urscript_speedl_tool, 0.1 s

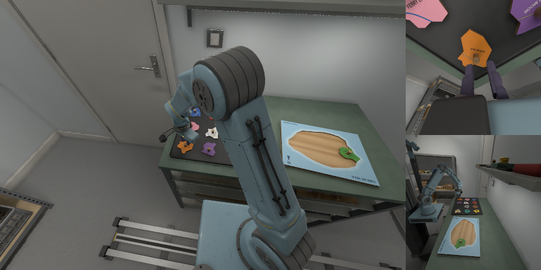R -88 576 416, 1 100 0, 77 -1 -63, 22. Base. Camera 637, 0 79 61, 100 0 0

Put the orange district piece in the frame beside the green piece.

speedl(in_tool([-0.003, -0.007, 0.036, 0.00, 0.00, 0.00]), a=5)
rq_move(176)
set_base([0.000, 0.000, 0.00])
